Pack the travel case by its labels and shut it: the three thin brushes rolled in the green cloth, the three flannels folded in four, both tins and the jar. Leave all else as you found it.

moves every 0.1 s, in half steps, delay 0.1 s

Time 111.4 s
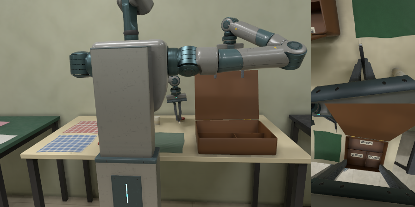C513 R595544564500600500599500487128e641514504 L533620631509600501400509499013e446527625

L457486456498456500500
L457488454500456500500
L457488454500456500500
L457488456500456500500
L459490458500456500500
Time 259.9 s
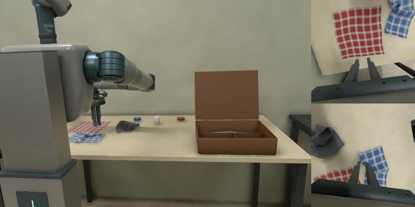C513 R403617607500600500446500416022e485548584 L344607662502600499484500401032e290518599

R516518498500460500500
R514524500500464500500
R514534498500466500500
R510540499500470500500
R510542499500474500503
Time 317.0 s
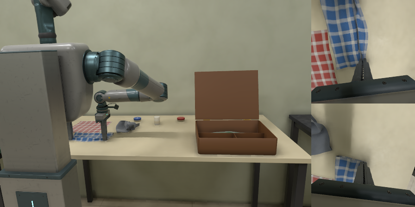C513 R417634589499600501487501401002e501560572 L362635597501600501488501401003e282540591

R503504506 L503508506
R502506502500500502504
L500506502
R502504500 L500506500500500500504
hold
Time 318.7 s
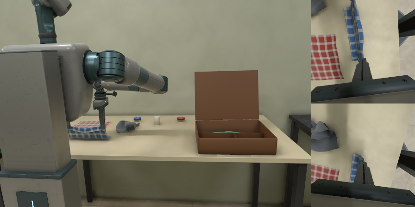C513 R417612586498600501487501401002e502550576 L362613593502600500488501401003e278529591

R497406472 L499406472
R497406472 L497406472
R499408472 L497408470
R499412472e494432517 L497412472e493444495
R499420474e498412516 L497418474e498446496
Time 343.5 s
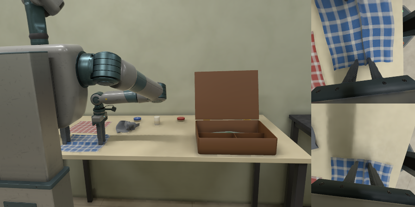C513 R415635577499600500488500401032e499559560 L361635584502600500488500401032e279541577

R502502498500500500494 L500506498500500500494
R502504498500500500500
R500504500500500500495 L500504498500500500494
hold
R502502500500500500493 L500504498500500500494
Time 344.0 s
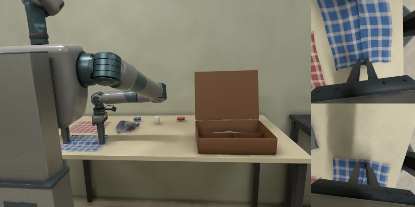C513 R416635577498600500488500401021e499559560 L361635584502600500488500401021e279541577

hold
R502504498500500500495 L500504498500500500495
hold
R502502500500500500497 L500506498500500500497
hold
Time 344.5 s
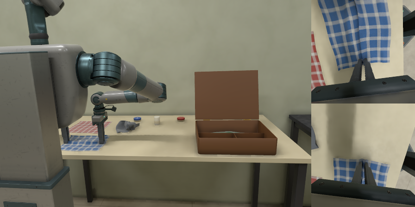C513 R416635577499600500488500401010e499559560 L361635584502600500488500401011e279541577

R502504500500500500497 L500504498500500500497
hold
hold
hold
L500506498
R502502500500500500504 L500506498500500500504
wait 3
L500504498
hold
hold
R502486498 L500486496
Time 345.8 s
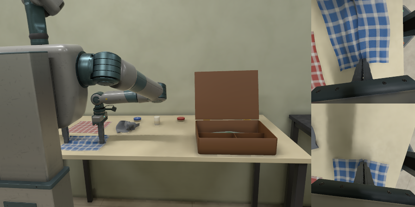C513 R415635577498600500488500401002e499559560 L361635584502600500488500401003e279541577

R502466496 L500468496
R502442496 L500444496
R501428494 L499428494
R501420492 L499420492
R501420492500500500500 L499418492
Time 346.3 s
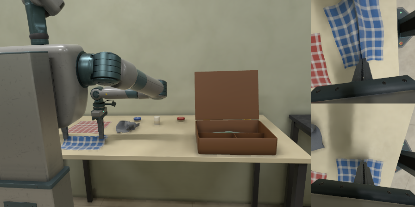C513 R416625577498600500488500401002e500555561 L361626584502600500488500401003e278537577

R501422492 L499422492e494450505
R501430488 L499430488e492456503
R500440482 L498440482
R499450474 L497450476
R497460470 L497460472
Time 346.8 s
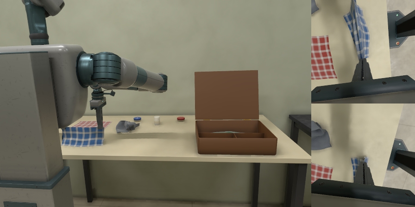C513 R416610575498600501488500401002e501546564 L360611581502600500488500401003e276528577

R497468470 L497468470
R497476476 L497476474
R500482480 L498482480
L499488488
R501494492
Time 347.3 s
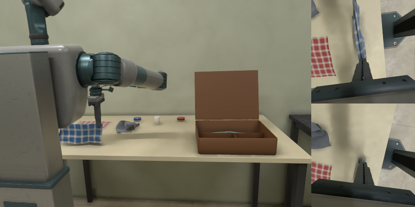C513 R415605570498600500488500401002e500543565 L359605577502600500488500401003e275525577

hold
hold
hold
hold
R503504510498500500500 L503504508498502500500
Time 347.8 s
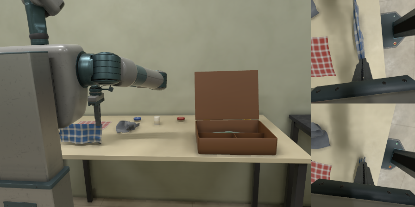C513 R415604569498600500488500401002e500543565 L359605576502600500488500401003e274525577

R504508522496500500500 L504508520494502501500
R506514534492500501500 L508514533492500501500
R507518542490500501500 L509516543490500501500
R507522546490500501500 L507520546490500501500
R507524547488500501500 L507522547488500501500
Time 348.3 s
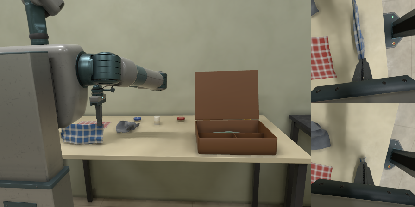C513 R416607575498600495488495401002e500544564 L360607582501600494487495401003e276526577

R507524547488500501500 L507524547486500502500
R507524547486500502500 L507526547486500502500e534510518
R507526546486500504500 L507526546486500504500
R507528546484502504500 L507526546486500504500
R507530544484500504500 L507528544484500502500
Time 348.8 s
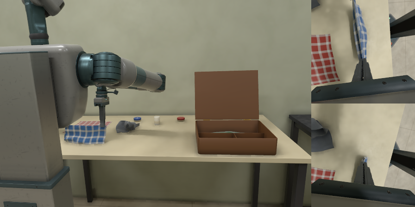C513 R417613586497599484488484402002e498546565 L362613593500599484487484402003e281528580

R507530544482500502500 L507530544482500502500
R507530542482500502500 L507530544482500502500
R507532542480500502500 L507532542480500502500
R506534540480500502500 L506532540478502502500
R506536538478500502500 L506536536478502504500
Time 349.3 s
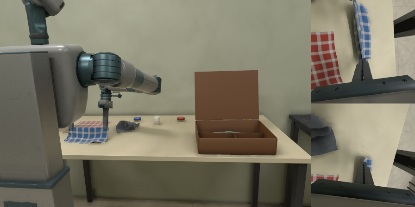C513 R418620595495595470488470405002e492549567 L363620602498595470488470406003e290533584

R504536532478500502500 L504536532478500504500
R505534530478500502500 L503534530478500504500
R505532524480500502500 L505532524478500502500
R504530520480500502500 L504530520480500502500
R504528514482500502500 L504528514482500502500
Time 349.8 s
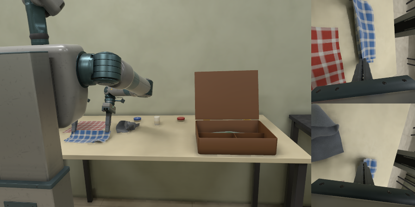C513 R419627602493589455489454412002e481553569 L364627609496588454488453412003e303540588

R501524510484500502500 L501526510484500504500
R503520508488500501500 L501520508488502503500
R503516506492498501500 L502514504490502503500
L502508502
R502502498498500500500 L500502500498500500500
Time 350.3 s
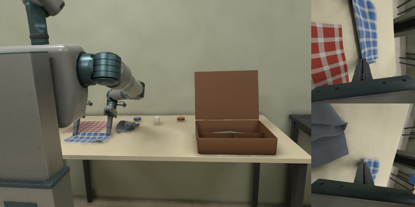C513 R419633605491583445490445417002e469555571 L364632612495583444488444418003e314546589

hold
R500498496 L500498498
hold
hold
R502486502508500499500 L502486502508500499500
R503474506518500498500 L501474506518500500500
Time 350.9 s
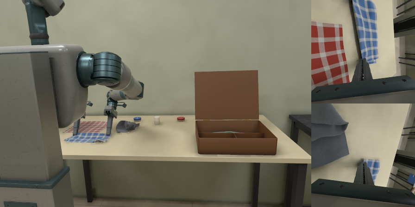C513 R419633605491583445490444418002e468556571 L364633612495583444488444418003e315546589

R503458510528500497500 L501460510528500499500
R503450510534500496500 L503452510534498496500
R503444510536500496500 L503444512538498496500
R504440514538500496500 L502438514540498494500
R502434516536500496500 L502432516538500494500
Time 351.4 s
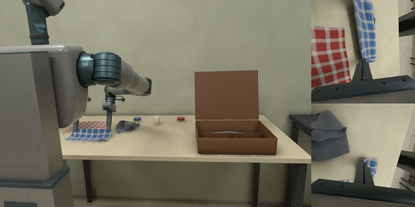C513 R420624608494593465488464407002e483548570 L365624615496593464488464407003e301535588

R502430516534500496500 L502430516534500494500e457444493
R504430514530500497500 L504430516530500497500
R504434514526500497500 L504434514526500497500
R503442512522500498500 L503440512522500498500
R503448512518500498500 L503448510520500498500
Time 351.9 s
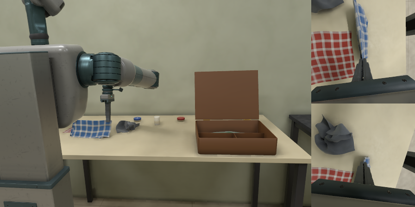C513 R420610611497599487488487402002e491539570 L365610618500599487488487402003e292524586

R503456508516500498500 L501456510516498498500
R501460508514500498500 L501462508514500498500
R502468504512500499500 L503468506512500499500
R502476504508500499500 L502476502510500499500
R502484502 L502484502
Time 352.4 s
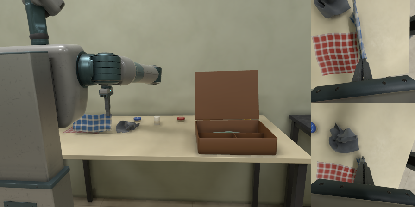C513 R420602613498600498488498401002e494535569 L365602621501600498488498401003e289520585

hold
R500496498502500500500
L500498498
hold
hold
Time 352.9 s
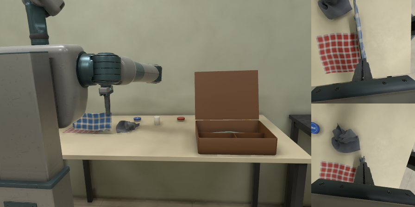C513 R420600614498600500488499401002e494534569 L365601621501600500488500401003e289520585

hold
R501506488504500500500 L498504486504500500500
R499514476506500499500 L497512476506500499500
R498522462510500499500 L496520462508500499500
R495526456510500499500 L497524456510500497500
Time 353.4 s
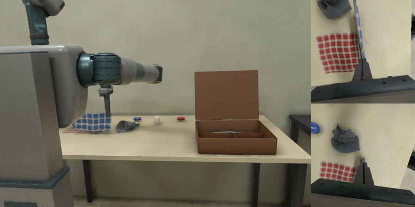C513 R420602613498600501488501401002e495535569 L365602619501600501488501401003e287520584

R497530452512500499500 L495528452512500497500
R497532450512500499500 L495530450514500496500
R496532448514500498500 L494532448516500498500
R494530448516500498500 L494532448516500498500
R494530448516500498500 L494532448516500498500
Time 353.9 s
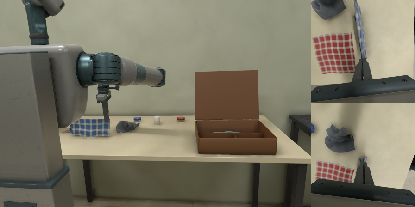C513 R419608603499599510488510401002e499539566 L364608610503599510488511401003e281524581

R494532448516500498500 L494532448516500498500e483524488
R495532450516500498500 L495530450518500498500e487522489
R495532450518500496500 L495532450518500498500
R497534452520500496500 L495534452520500498500
R495536454522500496500 L495534454520500498500
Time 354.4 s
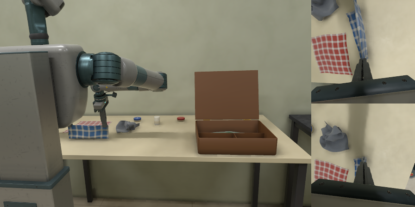C513 R418616592501597524488524404002e500547564 L362616599505597524488524404003e277531577

R495538456522500498500 L495536456522500498500
R495538456524500497500 L495536458524500497500
R497538458524500497500 L496536460524500497500
R498536462524500497500e483540492 L498536462524500497500
R496534468522502498500e483540492 L498534466522500496500
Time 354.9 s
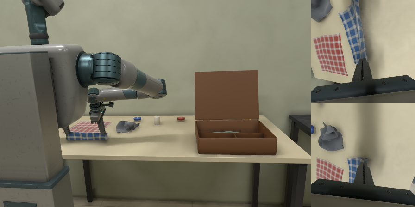C513 R417624583503592540489540409002e498556561 L361624590507592539489540409003e276542574

R497532472520502498500 L499532472520500496500
R497528476516500498500 L497528476518500498500
R498526480514500498500 L500526480516500498500e512532497
R500522484512500499500 L506522481512500499500e538484532
R501516488510500499500 L503516488510500499500e565438559
